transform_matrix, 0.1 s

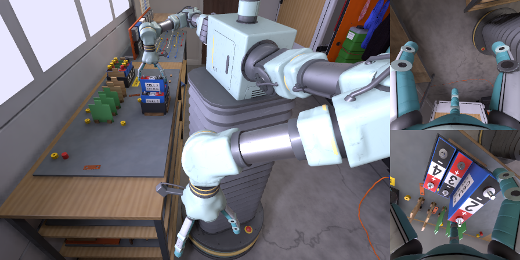R 279 -493 198, 2 -1 -100, 36 93 0, 142, tips 0 -112 126, 75 36 143, -66 35 147. L 334 417 235, 0 0 -100, 0 -100 0, 142, tips 0 82 147, 71 -41 147, -71 -41 147. Base. Camera 438 640 729, -27 -72 -64, -94 34 1
right matrix: -0.934 0.356 0.021 0.279 0.356 0.934 -0.009 -0.493 -0.023 -0.001 -1.000 0.198; gripper: 0.142; thumb: 0.000 -0.112 0.126; index: 0.075 0.036 0.143; middle: -0.066 0.035 0.147
left matrix: 1.000 0.002 -0.002 0.334 0.002 -1.000 0.000 0.417 -0.002 0.000 -1.000 0.235; gripper: 0.142; thumb: 0.000 0.082 0.147; index: 0.071 -0.041 0.147; middle: -0.071 -0.041 0.147
base: 0.000 0.000 0.000

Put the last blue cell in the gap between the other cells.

right matrix: -0.934 0.356 0.024 0.279 0.356 0.935 0.002 -0.492 -0.022 0.010 -1.000 0.194; index: 0.057 0.033 0.148; middle: -0.044 0.033 0.150
left matrix: 1.000 0.002 -0.002 0.333 0.002 -1.000 -0.002 0.417 -0.002 0.002 -1.000 0.235
